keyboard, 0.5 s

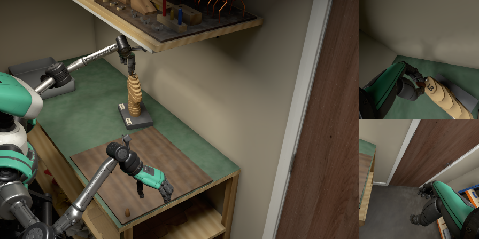R -54 970 995, 1 100 1, 100 -1 5, 61, tips 15 9 124, 21 85 126, 4 85 125, -12 86 122, -28 88 109. L -215 975 1878, 0 100 1, -5 1 -100, 9, tips 14 -33 124, 24 -56 125, 5 -57 125, -10 -43 56, -22 -42 51. Base. Camera 1248, 2 56 83, 100 -3 0

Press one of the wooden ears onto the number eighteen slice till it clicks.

L> f11 x9 thumb 1 -2 -1 index 0 1 0 middle 0 1 -1
